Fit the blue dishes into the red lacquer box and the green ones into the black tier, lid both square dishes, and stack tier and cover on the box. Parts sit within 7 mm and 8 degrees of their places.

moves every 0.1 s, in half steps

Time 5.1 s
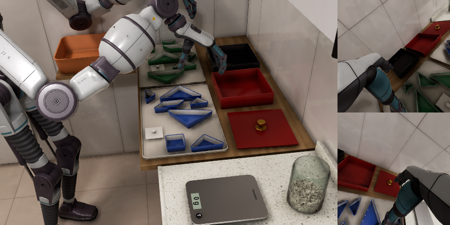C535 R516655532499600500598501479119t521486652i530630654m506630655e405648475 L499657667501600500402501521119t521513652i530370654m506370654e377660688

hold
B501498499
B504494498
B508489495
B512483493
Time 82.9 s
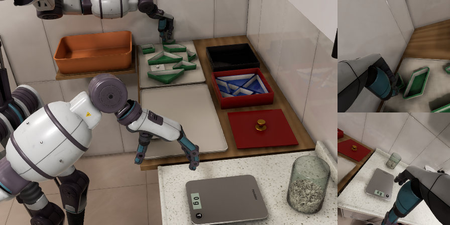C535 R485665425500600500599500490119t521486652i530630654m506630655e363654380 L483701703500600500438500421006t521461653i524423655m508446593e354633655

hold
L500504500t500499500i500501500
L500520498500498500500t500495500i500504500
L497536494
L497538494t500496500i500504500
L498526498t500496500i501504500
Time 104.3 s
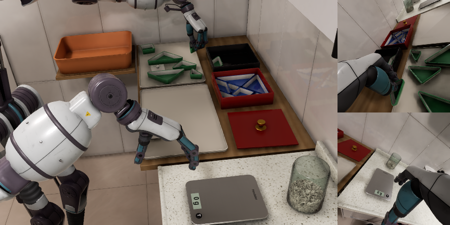C535 R485665425500600500599500490119t521486652i530630654m506630654e363653380 L521694658497600503426496567000t521450653i533433654m509431654e396622662

L585456452500498500500e571468501
L589478452e579464498
L583492455e573478489
L578500458500498500500
L576502458
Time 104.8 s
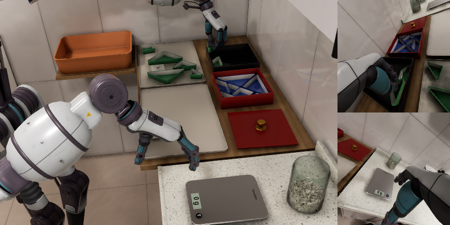C535 R485665425500600500599500490119t521486652i530630654m506630654e363653380 L543690646496600503425495566000t521450653i533433654m509431654e416616659

L576498458
L568500459502498498500
L551502468
L533498482
L513500494500500498500
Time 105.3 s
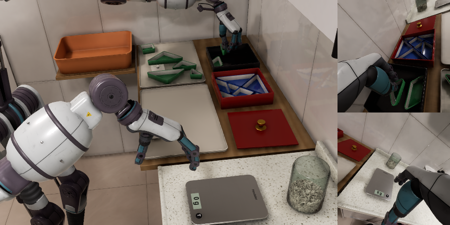C535 R485665425500600500599500490119t521486652i530630654m506630654e363653380 L557689637496600504424495565000t521450653i533433654m509431654e430620650

hold
L498500500
hold
L502504500500498500500
L504516499500496500500
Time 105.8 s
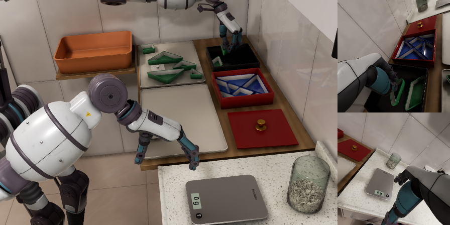C535 R485665425500600500599500490119t521486652i530630654m506630654e363653380 L557690637497600503423495564000t521450653i533433654m509431654e430621650

L504532499500494500500
L502546500
L500552500
L500552500
L500544500
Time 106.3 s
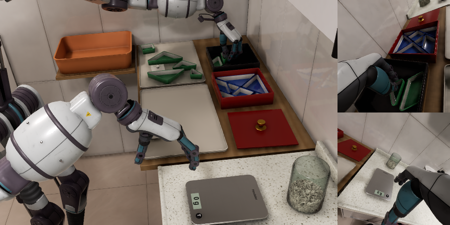C535 R485665425500600500599500490119t521486652i530630654m506630654e363653380 L557702637497600503422496562000t521450653i533433654m509431654e431626646

L498534498
L498520500
hold
L500502500
hold
hold
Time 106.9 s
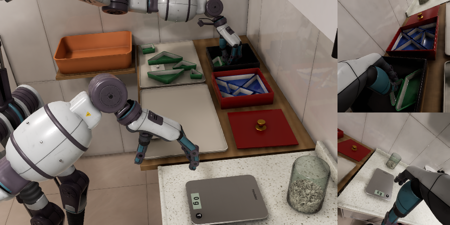C535 R485665425500600500599500490119t521486652i530630654m506630654e363653380 L557706637497600503422495562000t521450653i533433654m509431654e432628644

Lt501491498i500504499m499504499
Lt500499500i500501500m500501500
Lt500501500i500499500m500499500
hold
Lt500500499i500499499m500499499
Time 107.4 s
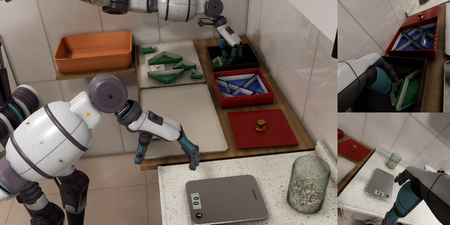C535 R485665425500600500599500490119t521486652i530630654m506630654e363653380 L557706637497600503422495562001t521452654i534431655m509430654e432628644

Lt500501500i500499500m500499500
Lt500504500i500496500m500496500
Lt500509500i500493500m500493500
Lt500507500i500495500m500495500
Li500497500
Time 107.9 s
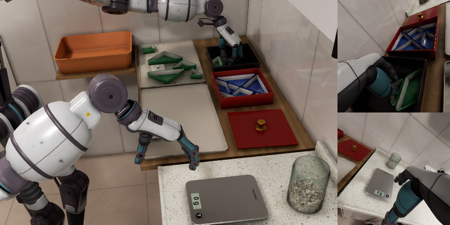C535 R485665425500600500599500490119t521486652i530630654m506630654e363653380 L557706637497600503422495562015t521460653i534425654m509424654e431628644

Lt501501500
Lm500501500
L500494500
L500478500
L500458500
L500444500
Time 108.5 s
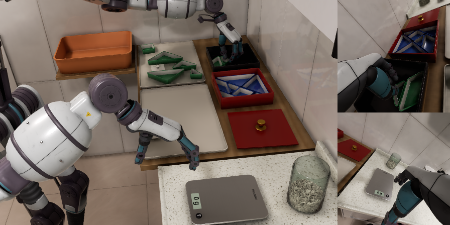C535 R485665425500600500599500490119t521486652i530630654m506630654e363653380 L557701637497600503422496562015t522460653i534425654m509425654e431627646

L498446500
L495464497500502500500
L486486492502508498500e485486517
L468496481503520493500
L450500468504534487500e449506521
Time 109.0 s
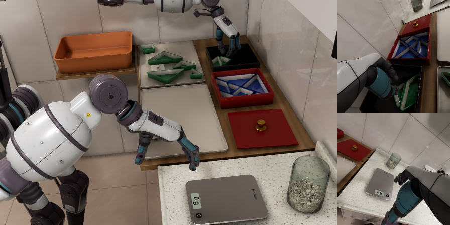C535 R485665425500600500599500490119t521486652i530630654m506630654e363654380 L553693635501600506429497570015t522460653i534425654m509425654e426622651

L429500458505548483500e427530513
L414500452504558479500e421534512
L406504450502562479500
L408504450498564478500
L407514448496564478500
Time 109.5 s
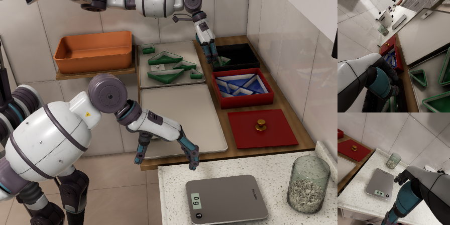C535 R485665425500600500599500490119t521486652i530630654m506630654e363653380 L531694622524597502474505596015t522460653i534425654m509425654e406628656

L412522451494560479500
L421532457493554483500
L435534465494546487500
L455530476494532491500
L475522486495520497500
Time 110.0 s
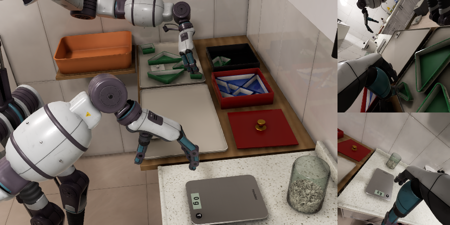C535 R485665425500600500599500490119t521486652i530630654m506630654e363653380 L514701613536592486514510599015t522460653i534425654m509425654e394636654

L491512494
hold
hold
L500500500500500500500
L500506500t500497500i500502500m500502500
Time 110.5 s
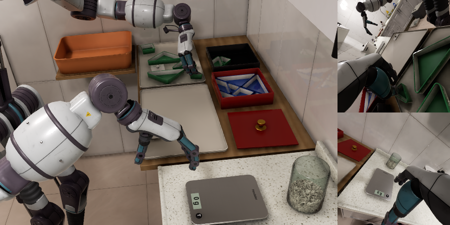C535 R485665425500600500599500490119t521486652i530630654m506630654e363653380 L514702613535592484516511598015t522460653i534425654m509425654e394636653

L498524502t500495500i500505500m500504500
L499536504t500495500m500504500
L501532504t500495500i500505500m500504500
L502518502t500495500i500505500m500504500
L500508498t499495500i500505500m500504500
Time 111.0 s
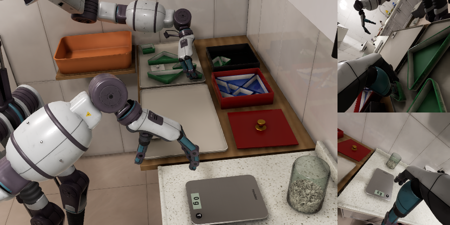C535 R485665425500600500599500490119t521486652i530630654m506630654e363653380 L514708613535592484516511598003t522453653i534431655m509430654e395639651

Lt499500500i500505500m500505500
Lt500496498i499501499m499501499
Lt502490496i499503498m499503498
Lt502489496
Li499504498m500504498
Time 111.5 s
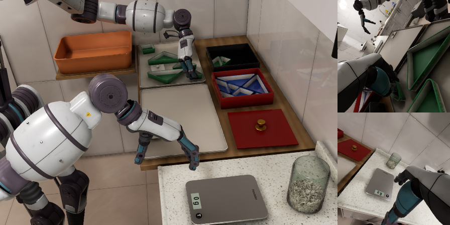C535 R485665425500600500599500490119t521486652i530630654m506630654e363653380 L513708613535592484516511598000t521451652i534433654m509431654e394639651

L500496500
L500488500t502492498
L500472500e501482514
L502452502
L509430506500496502500
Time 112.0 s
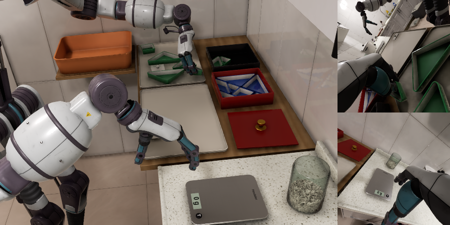C535 R485665425500600500599500490119t521486652i530630654m506630654e363654380 L514701613535592484516510598000t521451653i533433654m509432654e394636654

L521420516500490500500
L542430531500480500500
L561452546500470500500
L582478560500460500500
L594496570500454500500t502490497i499505499m499504498e542494495
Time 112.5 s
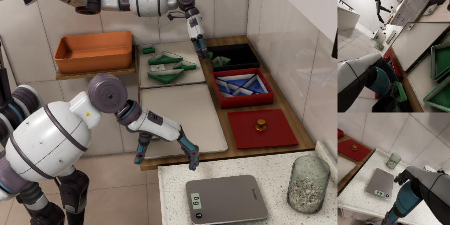C535 R485665425500600500599500490119t521486652i530630654m506630654e363653380 L529688624537593493491511599000t521451653i533433654m509432654e399631656

L599500574500450500500t502488496i499506498m499505498e548494493
L599498576502450498500t502487496e549494491
L599502574502450498500e552496487
L601498573502450498500e558492485
L599500574502450498500e564490482
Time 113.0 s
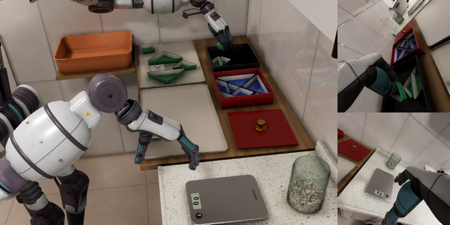C535 R485665425500600500599500490119t521486652i530630654m506630654e363653380 L555688644535593509449511585000t521451653i533433654m509432654e414629652

L596502572504452497500
L589498565504456497500
L570502552504464497500
L549502536504476497500
L528500519504486497500
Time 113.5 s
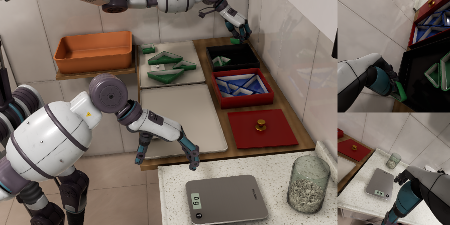C535 R485665425500600500599500490119t521486652i530630654m506630654e363653380 L574688658531593520425511566000t521451653i533433654m509432654e430627646

L512500508
Lt502489496
Lt502492497i499505498m500504498
hold
hold
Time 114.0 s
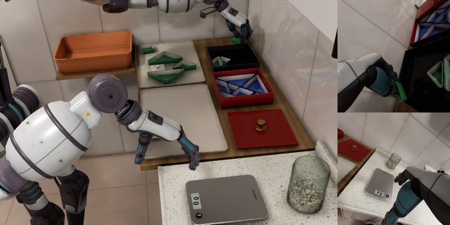C535 R485665425500600500599500490119t521486652i530630654m506630654e363653380 L575688658531593521424511565000t522452653i533433654m509432654e431627645

L498514498500504500500i499504499
L496530499500506500500
L498550498500506500500
L500556500
L500558502
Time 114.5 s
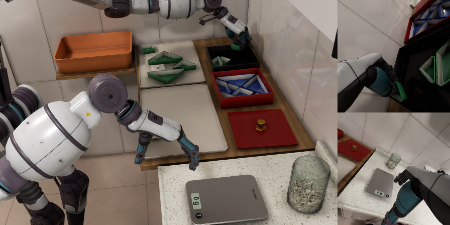C535 R485665425500600500599500490119t521486652i530630654m506630654e363653380 L574698658532593520427511567000t522451653i533433655m509432654e433631641

L501554504
L501540504t501491497i499505498
L500528502
L500512502
hold
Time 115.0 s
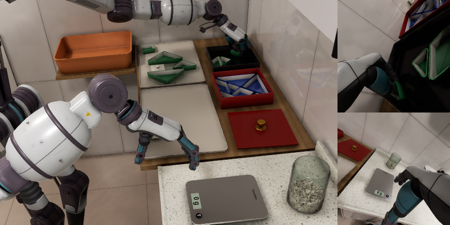C535 R485665425500600500599500490119t521486652i530630654m506630654e363653380 L575706659532593520427511567000t521451653i533433654m509432654e436634636

hold
Lt501494498i499503499m500503499
L500502500t500498500i500501500m500501500
Lt500501500i500499500m500499500
hold
Lt500501500i500499500
